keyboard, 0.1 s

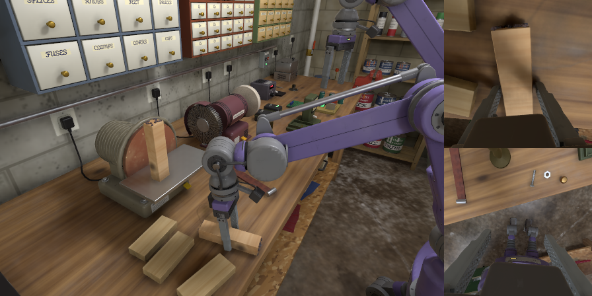R 350 211 808, 0 100 0, 81 0 59, 80. L 27 525 470, 13 99 -5, 35 0 94, 52. Camera 543, 0 49 87, 100 -1 0

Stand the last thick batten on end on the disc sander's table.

L> s1 x40
